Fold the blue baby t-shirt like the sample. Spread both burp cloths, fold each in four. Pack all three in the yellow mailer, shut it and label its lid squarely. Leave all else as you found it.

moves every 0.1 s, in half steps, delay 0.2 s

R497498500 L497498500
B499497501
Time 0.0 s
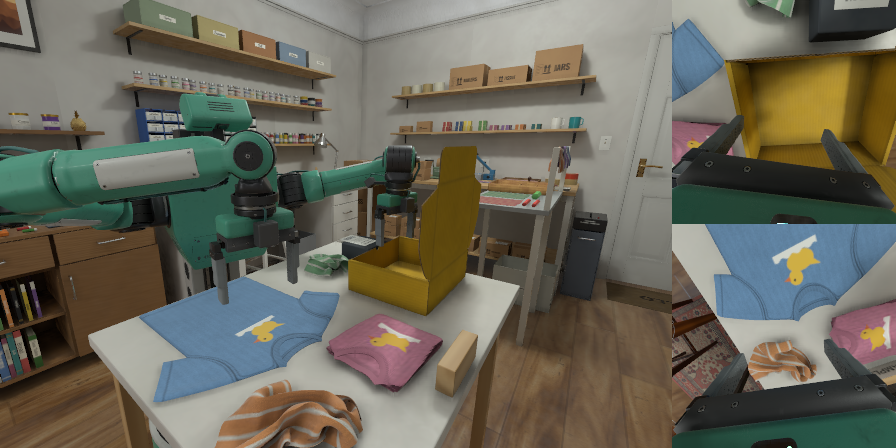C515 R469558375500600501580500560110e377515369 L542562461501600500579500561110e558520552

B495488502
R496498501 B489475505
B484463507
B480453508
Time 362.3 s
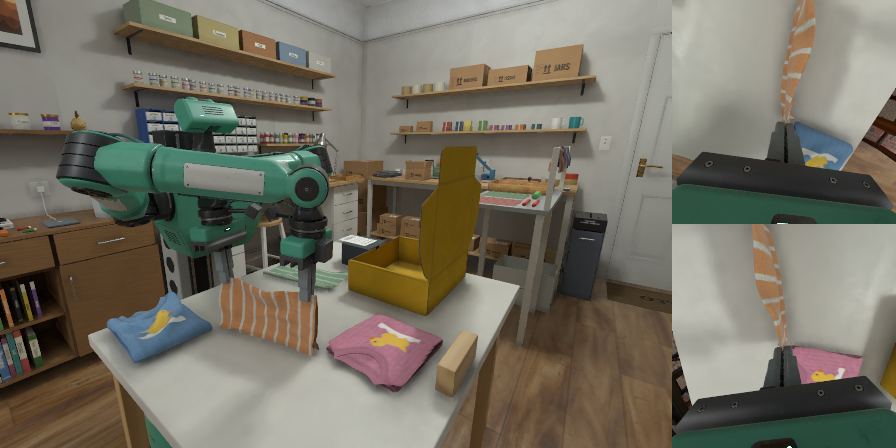C515 R486571394495600503544499590002e396506397 L442569415509599495456500410002e484512498

R497490505 L497490505
R500510503 L501512504
R501528504 L502528506
R504534507498500501500 L504534507
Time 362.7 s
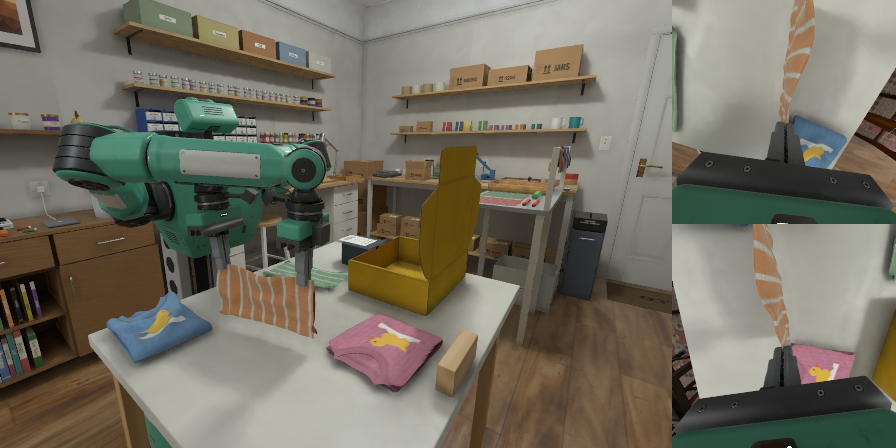C515 R485565395495600503544499590002e395504398 L440563416509599495456500410002e483510499

R506534516493500504500 L506532516493500504500
R511530528484500506500 L511530528485500507500e552514532
R518528540480500507500 L517530541482500510500e565510547
R522530547481500509500 L521532548482500510500e569518552
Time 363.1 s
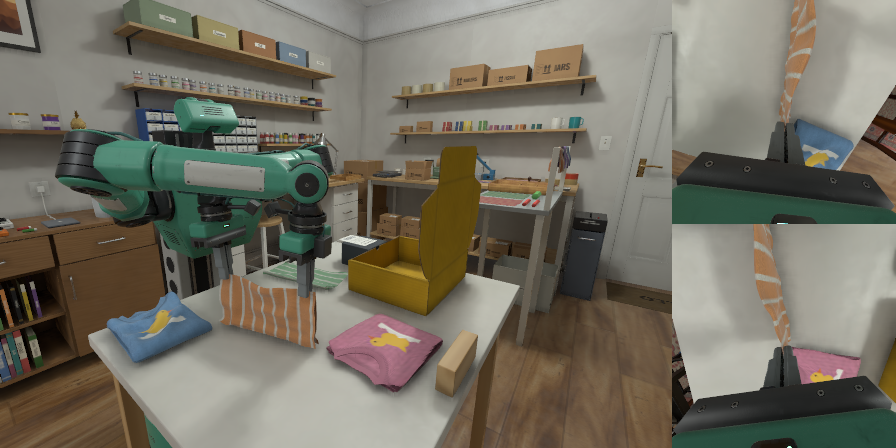C515 R486572396494600502544501590002e396506398 L441570417509599493456498410002e486513500

R522536550479500510500 L522536550479500510500
R522540550476500513500 L522540550476500513500
R522540550475500511500 L523540551476500513500
R522538550475500511500 L522538550476500513500
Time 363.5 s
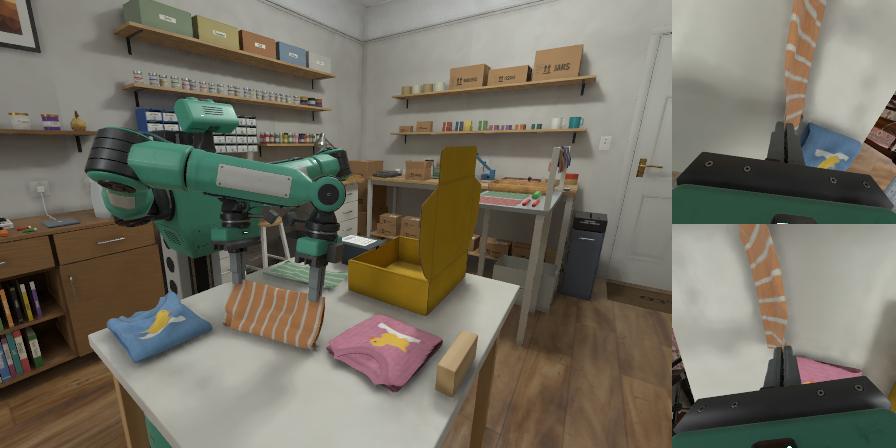C515 R490579404487598487543517588002e406505404 L446577426502598479456482412002e501516511

R519538547479500510500e563512551 L519538547479500510500
R520534544485500507500e555514548 L518536542485500507500
R517530538488500505500 L516530539490500506500e535528549
R516528534488500505500 L515528535490500506500e531526548
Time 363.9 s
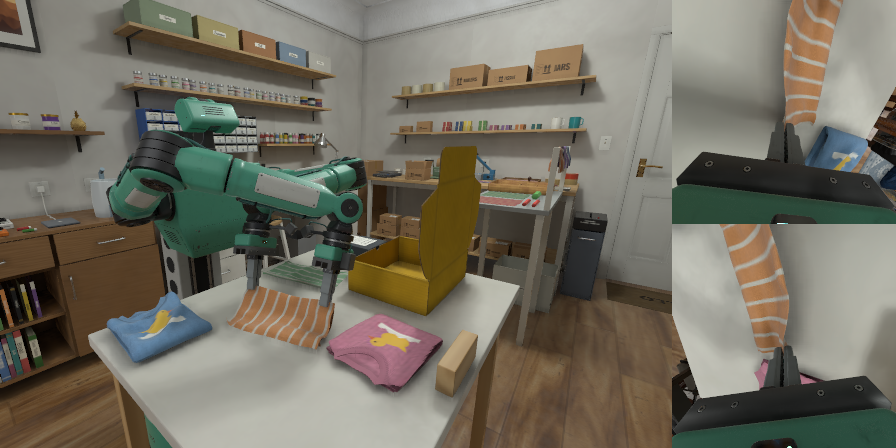C515 R494587413480594472541534585002e419506413 L450585434494593465458466416002e514524525

R512522529488500505500 L512524529488500505500e527526543
R510518523488500505500 L508518525488500505500e521524540
R503508513491500502500 L503508513493500504500e513516524
hold
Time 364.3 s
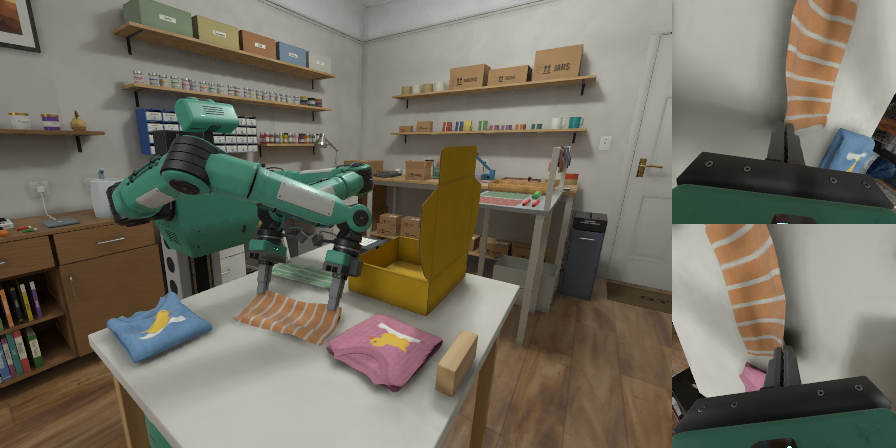C515 R498594422475590463540544581002e428509421 L454592443489589456460455420002e521529535

R497494500500500500500
hold
hold
hold
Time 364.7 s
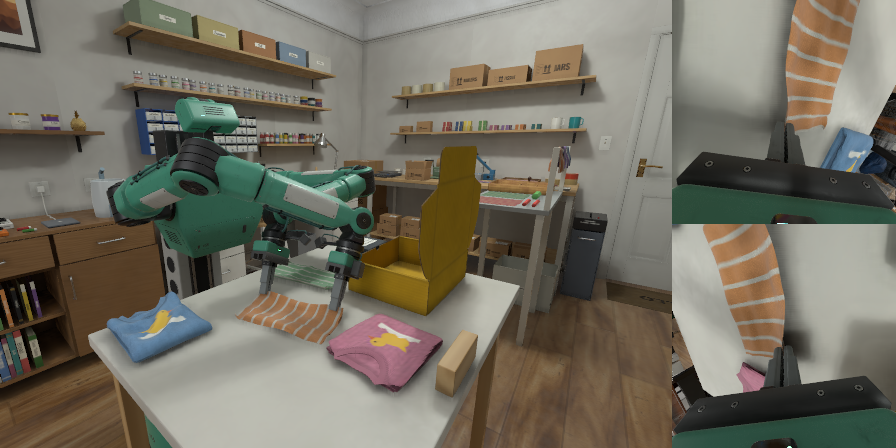C515 R499595423474588460539548579002e430510424 L454593444488587453461452421002e523531538

R499498498
L499500498
hold
R497498500
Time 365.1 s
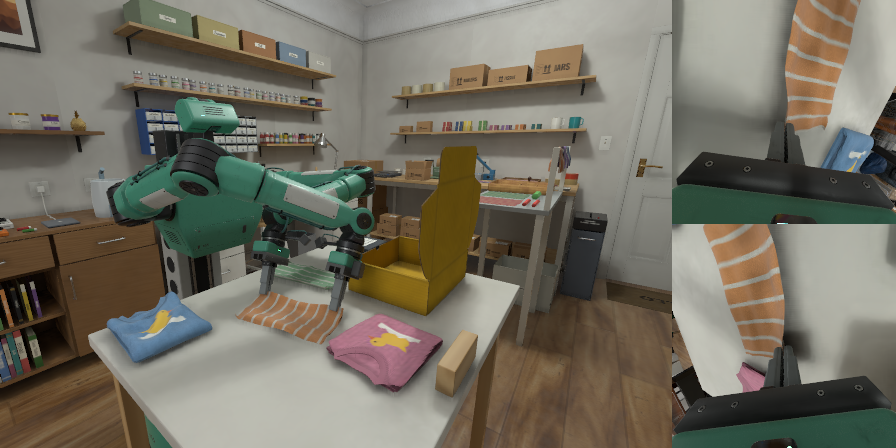C515 R499595423474588460539547579002e430510424 L455593444488587453461452421002e523531538

L498498501
hold
R498498501 L500498503
R500498506500504497500 L504498510503504500500
R504498510502506496500 L507500520507510502500
R505500515503506495500 L512500526508512503500
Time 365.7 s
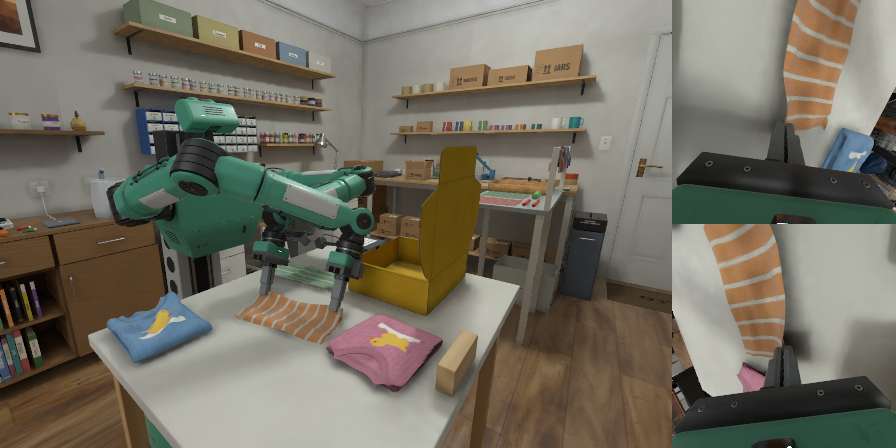C515 R499595423474588460539547579002e430510424 L455594444488587453461452421002e523531538

R506500516503508495500 L515500532507512505500
R505500515502508493500 L515500532507512502500
R505500515503506492500 L513500531508514503500
R503500513503504492500 L511500525508514506500
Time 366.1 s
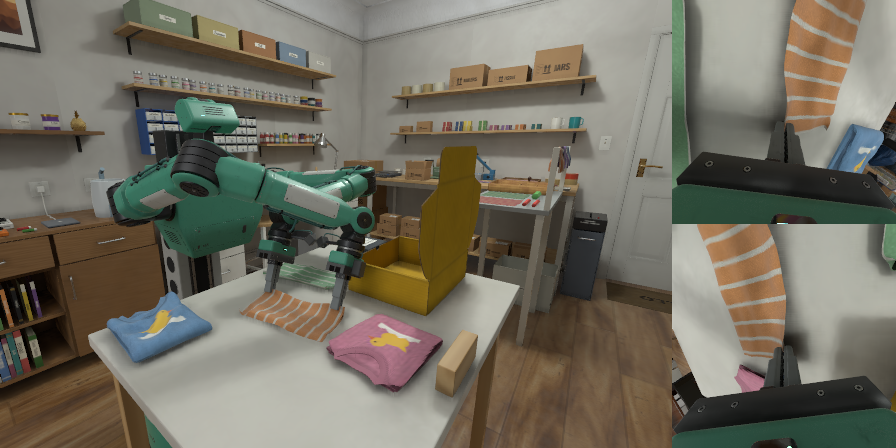C515 R500595425475589463545545577002e430511424 L457594449483589458456455422002e525531543

R502498511503504492500 L509498519507512508500
R501498510 L504500510507508508500
hold
hold
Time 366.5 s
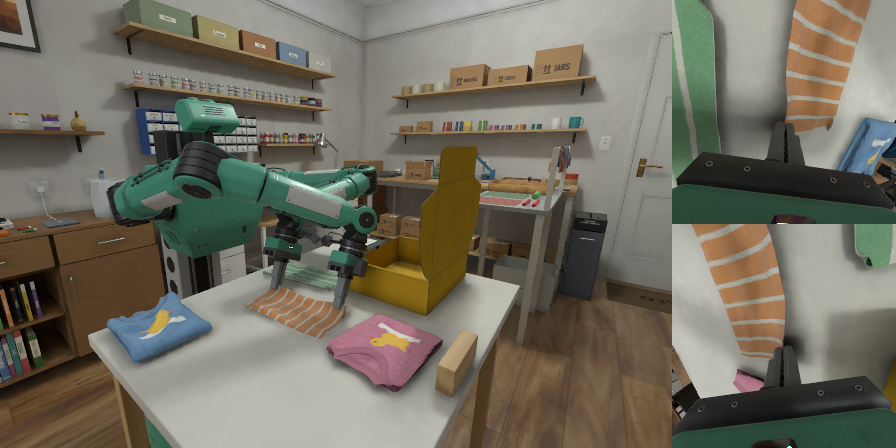C515 R501596427475591466550542576002e431512424 L460594454481591463450458424002e526531548

hold
R492478494505496493500 L495482491507502499500
R485456486512498492500 L488460484511500491500e480460459
R479440476516500491500 L482444473511498485500e470440447
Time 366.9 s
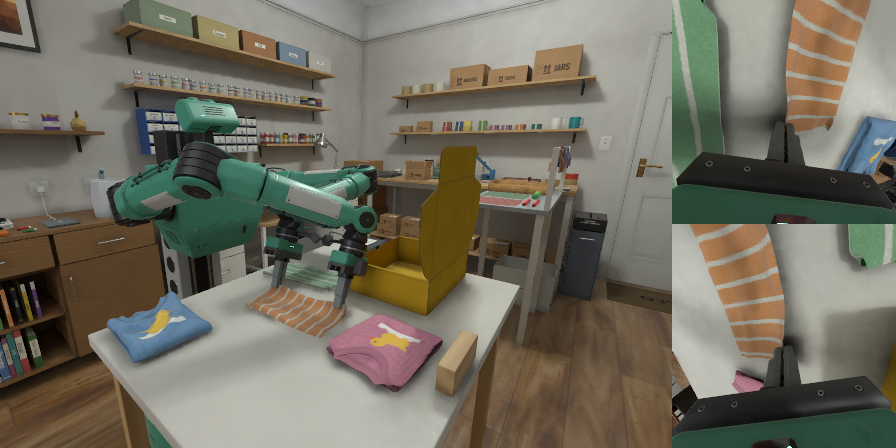C515 R502596428475591468551540576002e431512424 L460593455481591464449459424002e527531548

R475434471519502494500 L478438469508496482500
R471436464519502494500 L474434464511498482500
R470436457521500490500 L470434457518498484500
R466440452521500487500 L465440451519500486500
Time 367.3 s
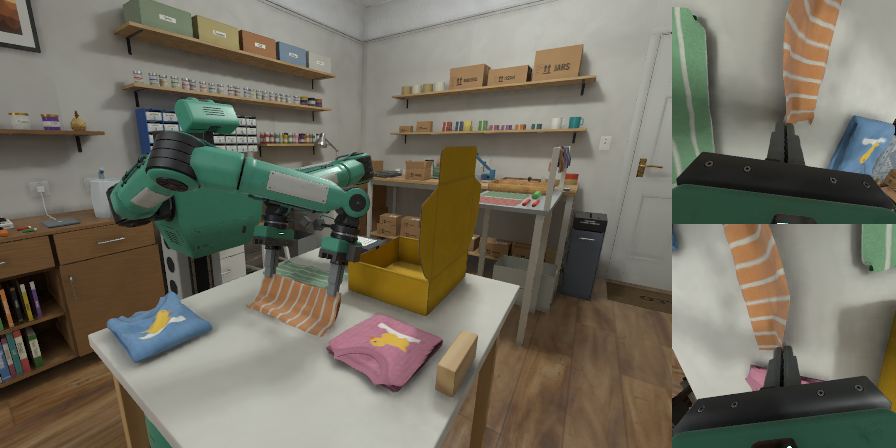C515 R498585423479595478553530579002e422507417 L457584451490595470447469421002e521520538

R463442448521500487500e432486453 L463442448519500486500
R461448449515500490500 L464448449515500490500
R462454451512500492500 L464454449511500491500e435472437
R465460451509500495500 L465462451508500493500e436478442
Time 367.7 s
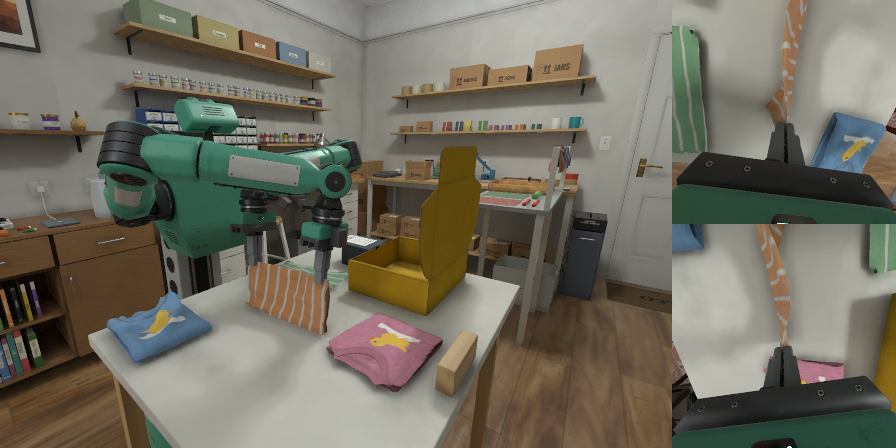C515 R492573413488599492555513582002e407502406 L451571440500599483445486418002e508509522

R465464451509500495500 L465464451508500493500
R470470460508500493500 L472470458508500493500
R478476469508500493500 L478478469508500493500
R488486484 L487488485
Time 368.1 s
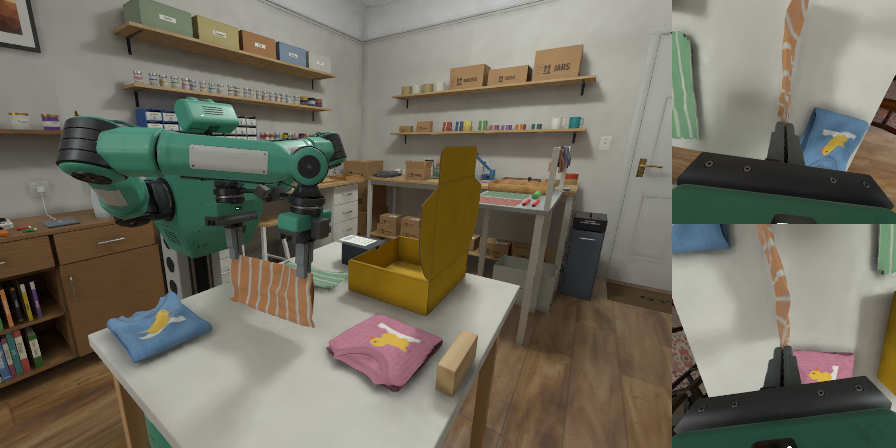C515 R483563401493600501556503583002e395501399 L442561428506599492444496417002e494504510

hold
L503496503
hold
hold
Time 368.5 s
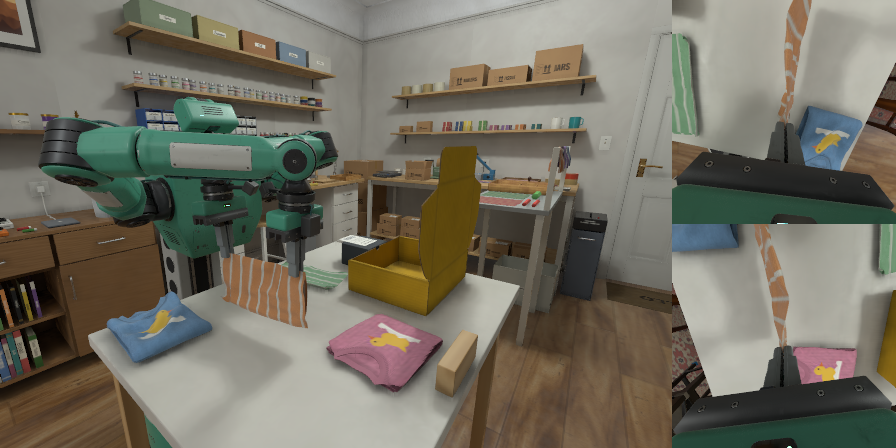C515 R481561398496600503555500583002e390501397 L440560425508599494444500417002e488503505

hold
hold
hold
hold
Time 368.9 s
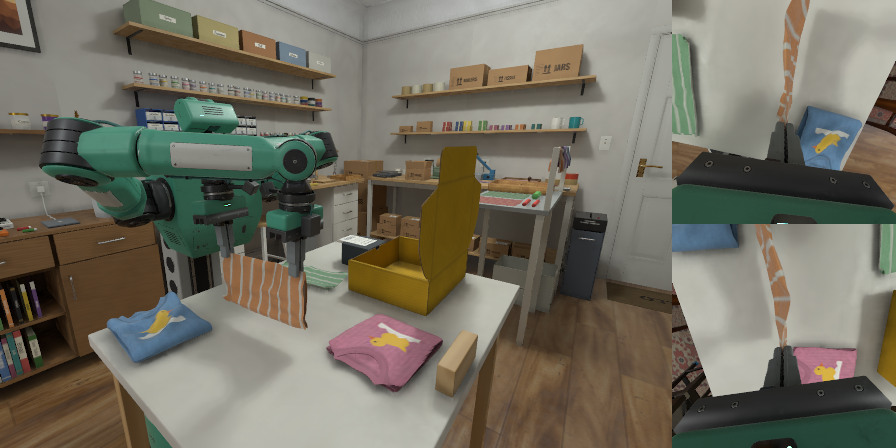C515 R481561398495600503556500583002e390501397 L440559425508599494444500417002e488503505

hold
hold
hold
hold
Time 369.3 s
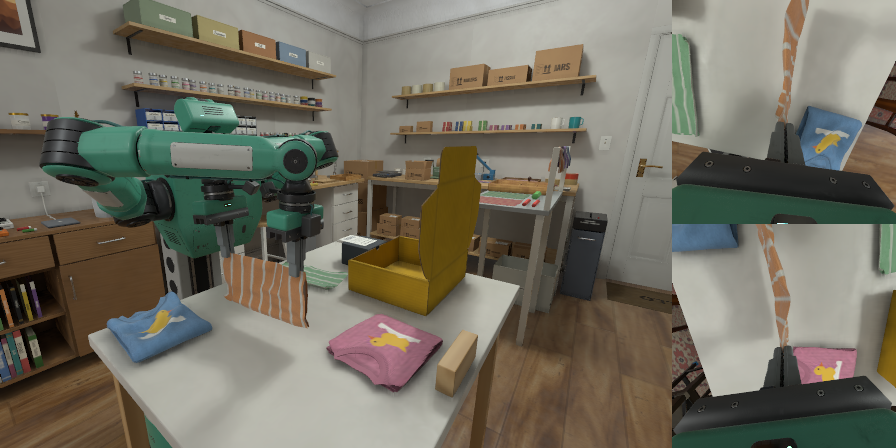C515 R481561398495600503556500583002e391501397 L440559425508599494444500417002e488503505

hold
hold
hold
hold
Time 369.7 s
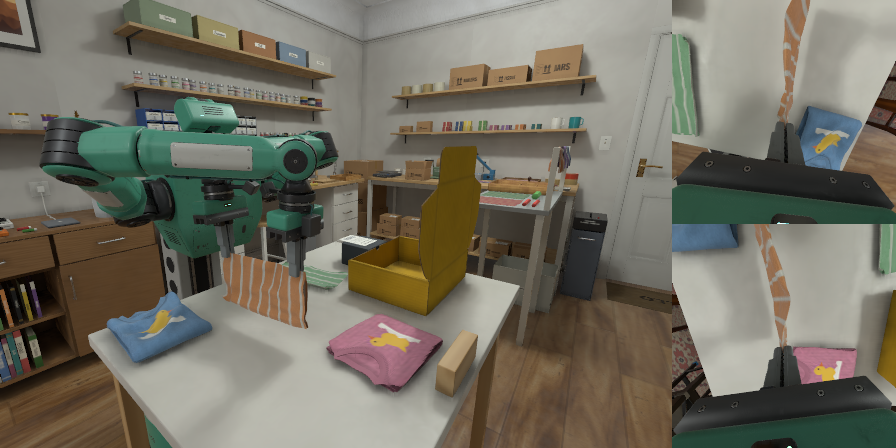C515 R481561398495600503556500583002e391501397 L440559425508599494444500417002e488503505

hold
hold
hold
hold
